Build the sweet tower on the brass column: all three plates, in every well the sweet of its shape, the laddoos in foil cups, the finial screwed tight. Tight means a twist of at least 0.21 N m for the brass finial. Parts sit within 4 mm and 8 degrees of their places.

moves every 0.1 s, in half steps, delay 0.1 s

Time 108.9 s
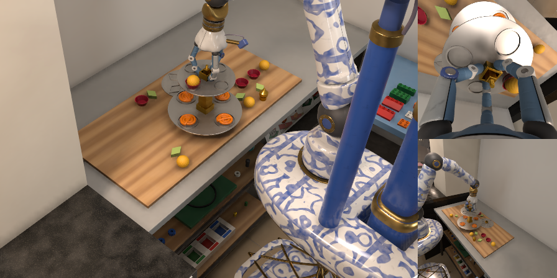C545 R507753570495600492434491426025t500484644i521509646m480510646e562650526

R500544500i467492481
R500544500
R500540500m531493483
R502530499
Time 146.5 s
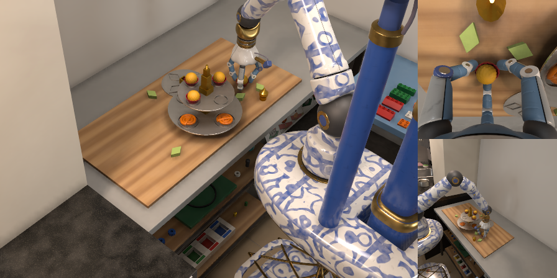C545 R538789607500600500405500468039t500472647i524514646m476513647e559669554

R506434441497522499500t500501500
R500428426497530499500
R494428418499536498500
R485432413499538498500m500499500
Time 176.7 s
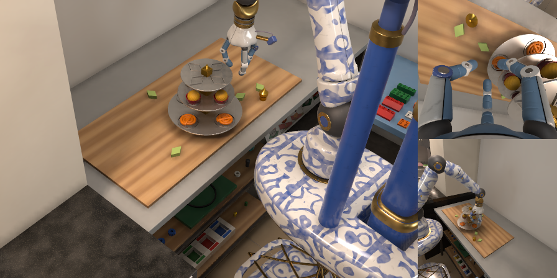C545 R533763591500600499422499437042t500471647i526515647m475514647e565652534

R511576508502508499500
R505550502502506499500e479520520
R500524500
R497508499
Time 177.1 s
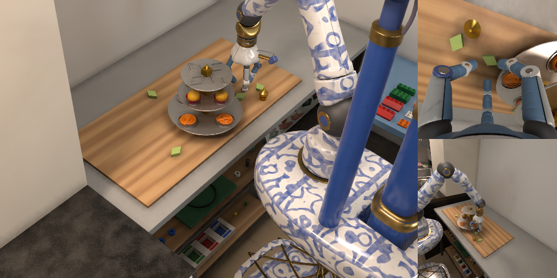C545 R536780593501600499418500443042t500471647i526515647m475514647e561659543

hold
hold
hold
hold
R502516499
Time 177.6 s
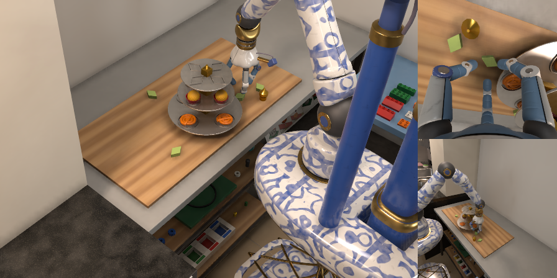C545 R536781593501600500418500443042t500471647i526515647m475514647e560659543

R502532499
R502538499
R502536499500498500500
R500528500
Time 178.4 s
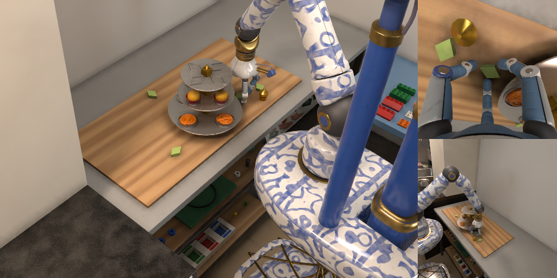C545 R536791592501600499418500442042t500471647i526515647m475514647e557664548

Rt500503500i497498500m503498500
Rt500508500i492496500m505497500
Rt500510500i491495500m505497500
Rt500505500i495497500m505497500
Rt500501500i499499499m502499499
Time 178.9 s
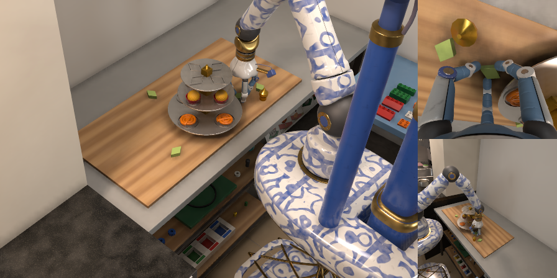C545 R536791592501600500418500442030t500478647i520512647m479512647e557664548

Rt500503498i495497497m506497497
Rt500505498i493496497m507496497
Rt500504498i495497498m505497498
hold
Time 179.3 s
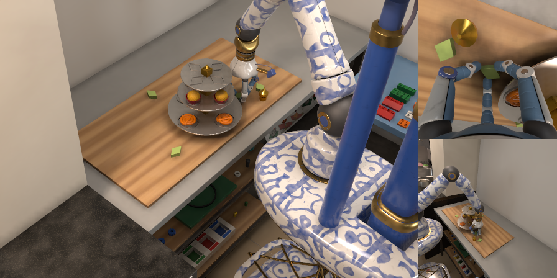C545 R536791592501600500418500442029t500478647i519511647m480511647e557664548

hold
R500482500t500503499
R500462500
R499438498500496500500
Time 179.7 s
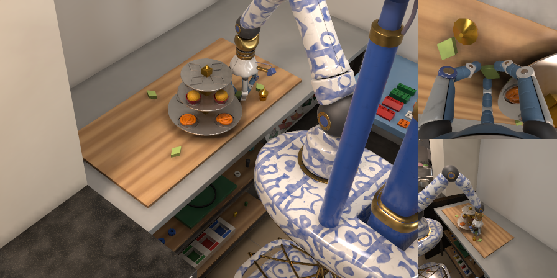C545 R536789592501600500418500442029t500478646i519511647m480511647e558663547

R496418497500492500500
R493404495500490500500
R489398492500488500500i495498498
R481398489500486500500t500504498i494498498m505497498
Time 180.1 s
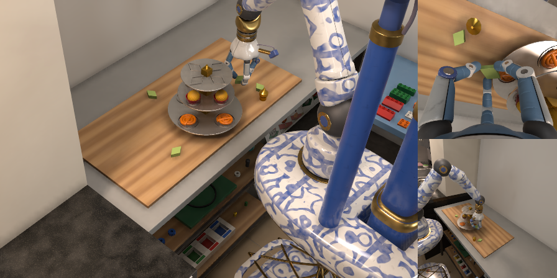C545 R535770592500600500422501438029t500478647i519511647m480511647e563655539

R473400482497484499500t500505498
R460406475497484499500i494497498
R450416467498486501500m506496498
R437436460498488501500
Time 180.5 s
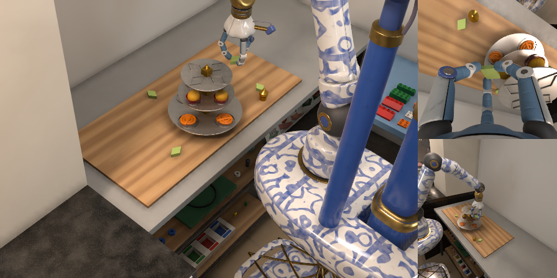C545 R528749587500600500429501429029t500479646i519511647m479511647e567649528

R433458458500490500500
R443484464499492498500
R463500476t500503499i496497498m505497498
R480504488498498501500
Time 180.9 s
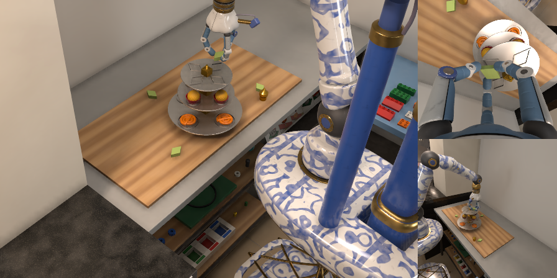C545 R516742579501600500434501425029t500478646i519511647m479511647e566648524

hold
Ri496498499
hold
R503502501
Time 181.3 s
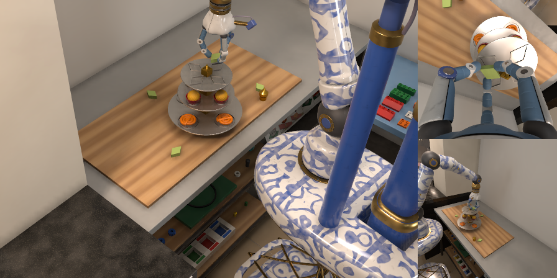C545 R514742578501600500435500424029t500478646i519511647m479511647e565648524

R504512500500504500500
R506520499500506500500
R504522498500506500500
R504520498
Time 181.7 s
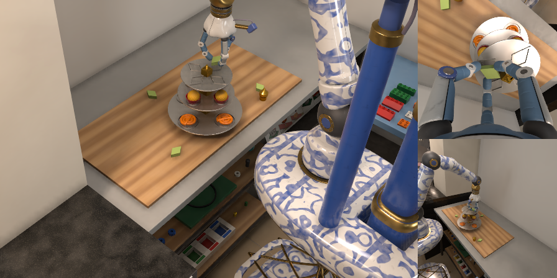C545 R515745578501600500433500426029t500478646i519511647m480511647e565648524

R502516499
R500512500
R500508500
hold
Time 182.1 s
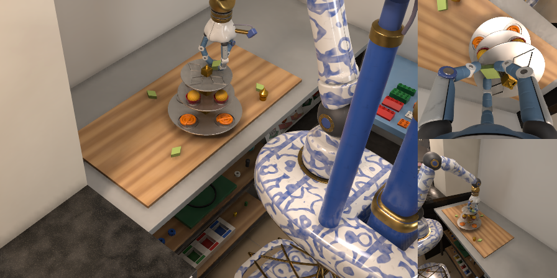C545 R515749578501600500432500427029t500478646i519511647m480511647e564649525

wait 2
Rt500502499i498499499m502498499
Rt500501500i499500500m501500500
Rt500499500i501501500m499501500
Rt500498500i502501500m498501500
Rt500497500i502501500m498501500
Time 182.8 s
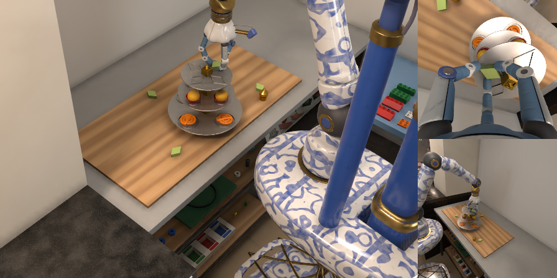C545 R515749578501600500432500427031t500477647i520512647m478512647e564649525

Rt500497500i503502500m497501500
Rt500494500i508504500m495503500
Ri506504500
Rt500496500i504502500
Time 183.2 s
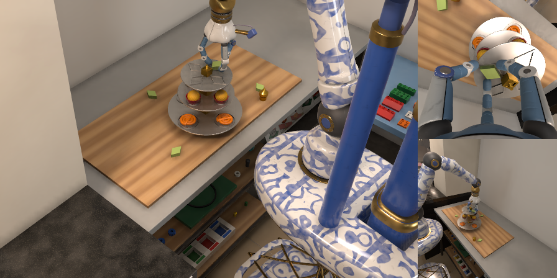C545 R515749578501600500432500427041t500472647i525514647m475514647e564649525

hold
hold
hold
R504484503m501500500
R510472506500502500500
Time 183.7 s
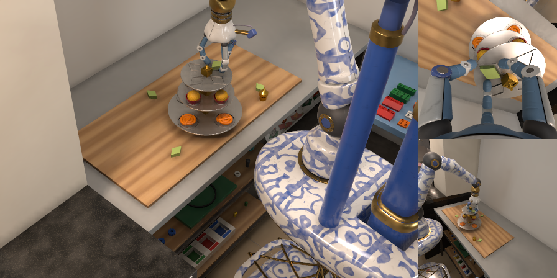C545 R515749578501600500432500427046t500470647i527515647m473515647e564649525

R529484521500508500500
R550508540500516500500
R565530552500528500500
R573546555500540500500
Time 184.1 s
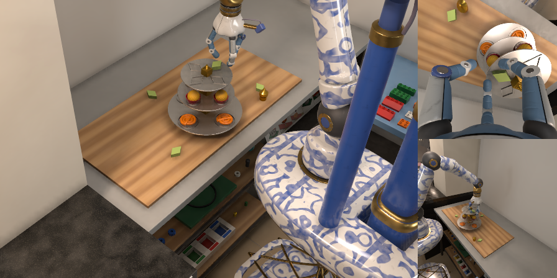C545 R523747584500600500425500433045t500470647i527515647m474515647e566648526

R575556554500548500500
R571562556502550499500
R569566552502550499500e488524542
R565570548502550499500
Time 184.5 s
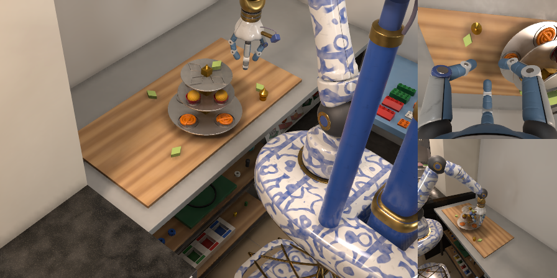C545 R539760596500600499407500464045t500470647i527515647m474515647e567651534

R555576541502546499500
R544578533500540500500
R528562519502526499500
R514544509502514499500
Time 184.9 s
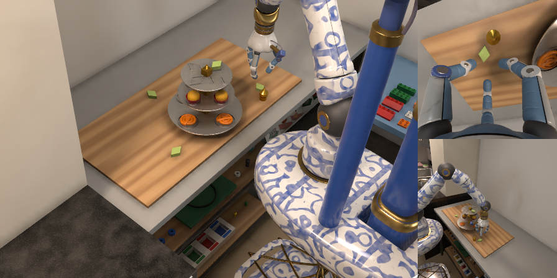C545 R550777604500600499400500495045t500470647i527515647m474515647e564659545

R504522503502506499500
hold
R499500498
R499500498501500502500
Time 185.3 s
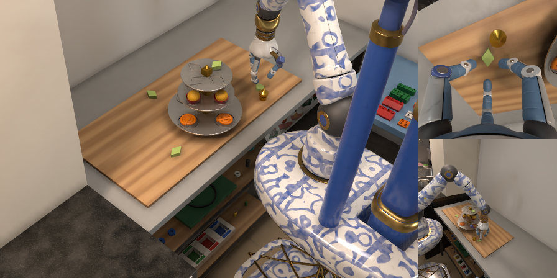C545 R551781605501600500400501500045t500470647i527515647m474515647e563662548

hold
hold
R500516500500502500500
R502532499
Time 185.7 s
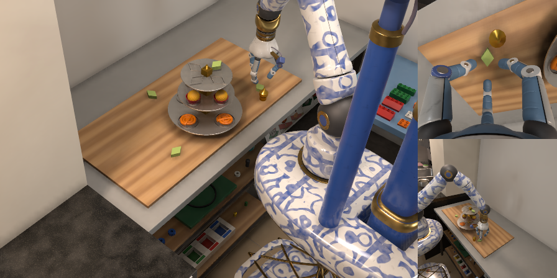C545 R551781605500600500400500500045t500470647i527515647m474515647e563661548

R502538499
R502536499500502500500
R500530500
R500520500
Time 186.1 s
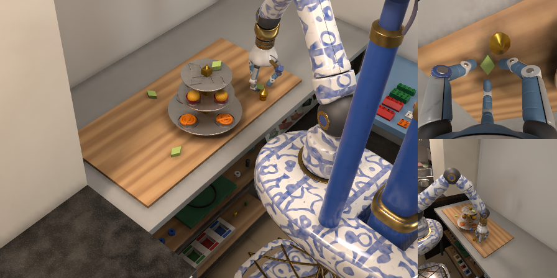C545 R552789605500600500400500501045t500470647i527515647m474515647e562665552

R499510498
hold
hold
hold
Rt500506500i494497500m506497500
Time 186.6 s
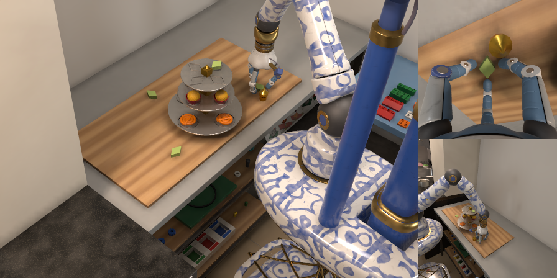C545 R551791605500600500400500501045t500470647i527515647m474515647e562667553

Rt500511500i489494500m510494500
Rt500502499i496498498m504498498
Rt500505498i493496497m507496497
Rt500502500i497498499m503498499
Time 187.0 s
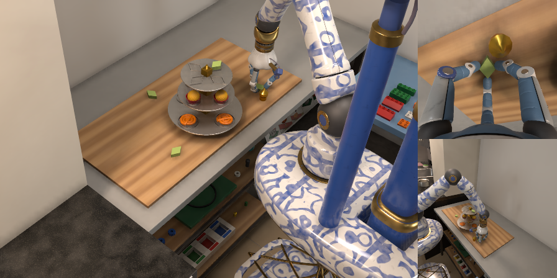C545 R551791605500600500400500501032t500476646i521512647m480512646e562667553

Rt500507499i493496498m507496498
hold
Rt500505498
Ri493496498
hold
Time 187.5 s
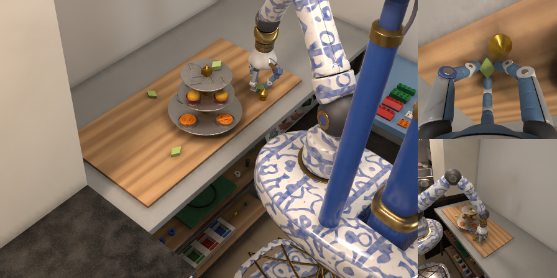C545 R551791605500600500400500501029t500477647i519511646m481511646e562666553

R500496500500498500500
R494484501
R487466502
R473444500500496500500
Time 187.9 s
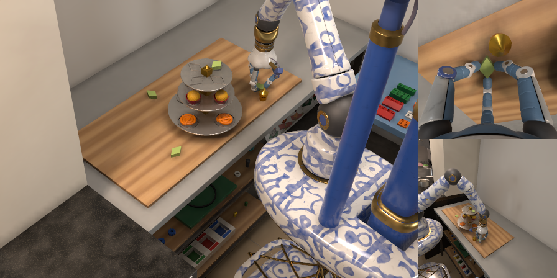C545 R551790605500600500400500501029t500477646i519511647m481511646e562666552

R459428499500494500500
R446420496500490500500
R439418495499488498500
R436418490497488499500
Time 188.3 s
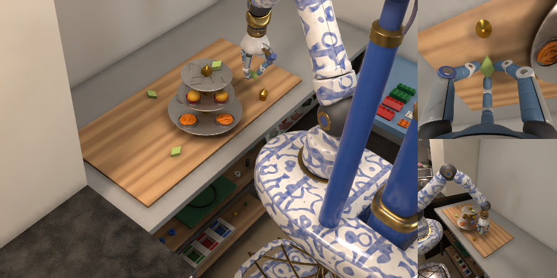C545 R542775604500600500400500496029t500477646i519511647m481511646e561660545

R434420485498486501500
R430424478500486500500
R427430472500486500500
R426434466498486501500
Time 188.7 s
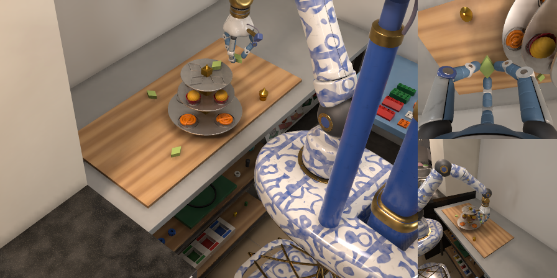C545 R528758601501600500401501486029t500477646i519511647m481511646e559656537

R425440460498486501500
R424448449500486500500
R425460442500486500500
R430474435498488501500
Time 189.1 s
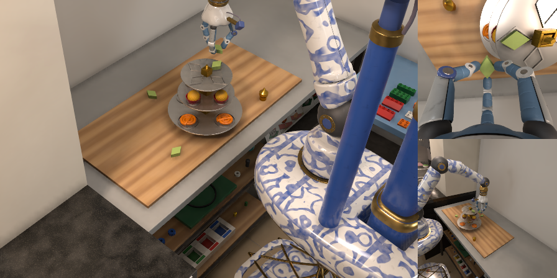C545 R511744592501600500403501475029t500477646i519511647m481511646e557654531

R438488433498490501500
R456502446500492500500
R475512465
R489510483
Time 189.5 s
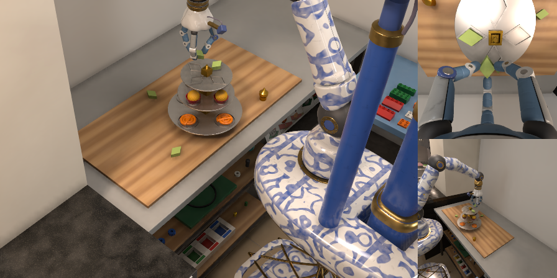C545 R498741579501600500405501468029t500477646i519511647m481511646e554653526

R497502495498500501500
hold
hold
R503516501
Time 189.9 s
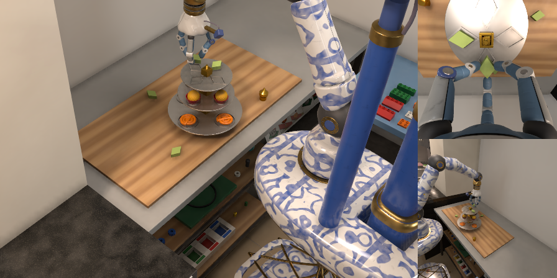C545 R497742577501600500405500468029t500477646i519511647m481511646e553653526

R504530500
R503528501
R501520502
R500512500
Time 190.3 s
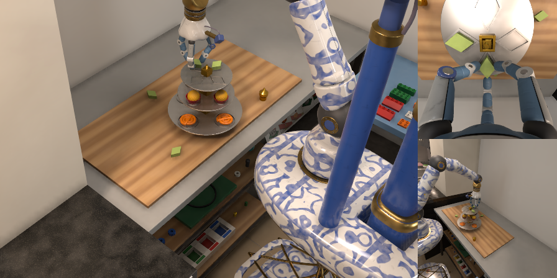C545 R497747577501600500405500468029t500477646i519511647m481511646e553654527

hold
hold
hold
Rt500503499i495498498m505498499
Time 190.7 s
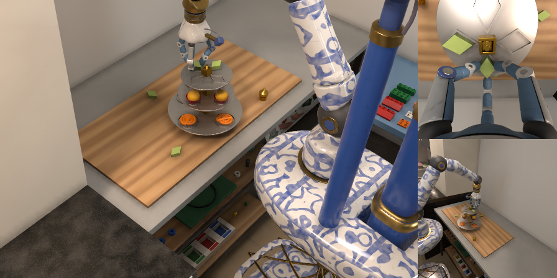C545 R497749577500600500405500468028t500477646i519511647m481511646e552654527

Rt500501500i498499500m502499500
Rt500499500i501500500m499500500
Rt500499500i501501500m499500499
Rt500498499i502501499m498501499
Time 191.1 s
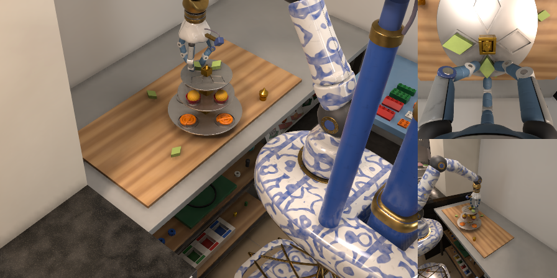C545 R497749577500600500405500468030t500476647i519511647m480512647e552654527

Rt500498500i502501500
Rt500494500i506503500m495503500
Ri506503500m493504500
Rm493504501
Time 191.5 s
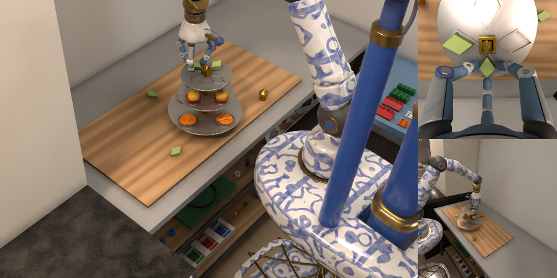C545 R497749577500600500405500468035t500473647i522513647m478512646e552654527

Rm497502501
hold
hold
R497482499
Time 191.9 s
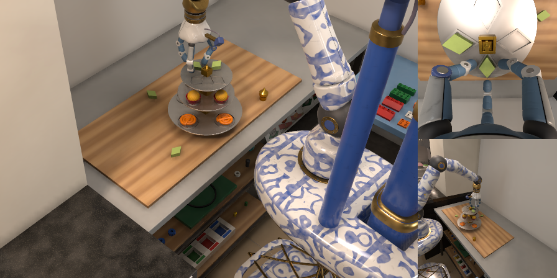C545 R497749577500600500405500468046t500470647i527515647m472516647e552654527

R492464493
R472462472500504500500
R450470447500510500500
R443494428500516500500e477500469
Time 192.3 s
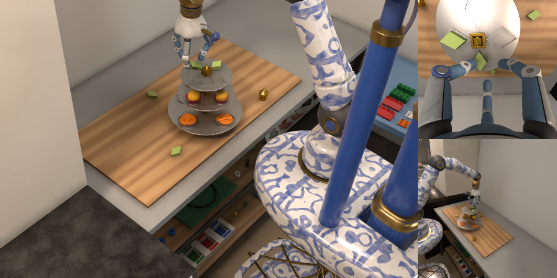C545 R493742573500600500405500470046t500470647i527515647m473516647e553653525

R450518416500520500500
R461540412500522500500
R472556415498524501500
R484566421498524501500
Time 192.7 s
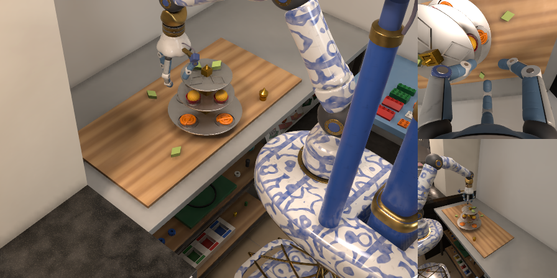C545 R483748555501600500401501485046t500470647i527515647m473516647e548653518

R492572423500524500500
R501576428500524500500
R506580434498522501500
R510580441498520501500
